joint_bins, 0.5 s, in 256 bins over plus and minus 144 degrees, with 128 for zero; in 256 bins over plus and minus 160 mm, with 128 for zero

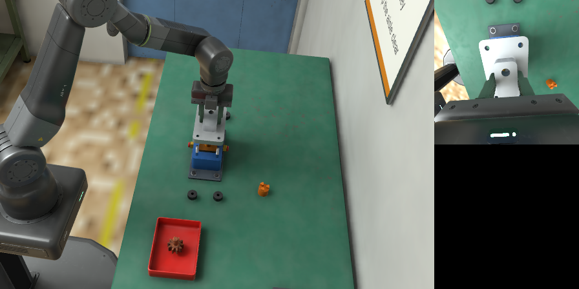R joints -41 39 80 0 60 -52, 498 294 160, 0 0 -100, 100 6 0, 40. Torso joints 513. Base. Camera 591 -696 1175, -4 66 -75, 99 14 6

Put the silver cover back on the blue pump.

128 129 129 128 127 128 69 128 128 128 128
